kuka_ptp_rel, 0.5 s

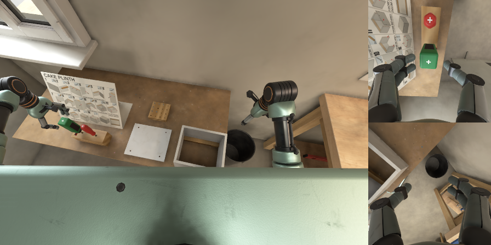R joints 1 15 116 13 -107 57, 435 -302 272, 15 -4 -99, 62 -78 13, 74, tips 0 -46 145, 12 45 146, -12 45 147. L joints 8 53 73 53 -87 -25, 427 589 246, 0 -1 -100, -98 19 0, 57, tips 0 38 146, 12 -36 147, -12 -36 147. Torso joints 914. Base. Camera 113 2 894, 42 0 -91, 1 -100 0

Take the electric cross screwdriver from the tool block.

R: PTP_REL {A1 -0.05, A2 0.03, A3 0.06, A4 0.03, A5 0.01, A6 0.03}
R: GRIP(73.8)
L: PTP_REL {A1 3.95, A2 -7.48, A3 -11.72, A4 -7.13, A5 6.19, A6 -6.90}
L: GRIP(57.1)
